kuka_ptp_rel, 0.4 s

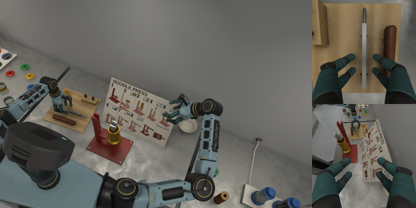R joints 65 72 -44 84 120 -91 30, 504 -332 380, 18 68 -71, 97 -26 0, 58, tips 19 -37 131, 19 37 131, -19 38 131, -19 -37 131. L joints 50 34 -52 55 71 -80 6, 561 269 44, -2 -24 -97, -100 8 0, 39, tips 19 27 131, 19 -28 131, -19 -28 131, -19 28 131. Torso joints 790. Base. Camera -96 -274 1281, 57 1 -82, 21 -97 13

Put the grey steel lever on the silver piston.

R: GRIP(58.1)
L: PTP_REL {A1 -0.47, A2 -1.21, A3 -0.12, A4 -2.38, A5 -0.36, A6 1.44, A7 -1.28}
L: GRIP(30.9)
L: SET_thumb({thumb_x 0.0, thumb_y 0.9, thumb_z 0.0})
L: SET_index({index_x 0.0, index_y -0.5, index_z 0.0})
L: SET_middle({middle_x 0.0, middle_y -0.5, middle_z 0.0})
L: SET_ring({ring_x 0.0, ring_y -0.6, ring_z 0.0})
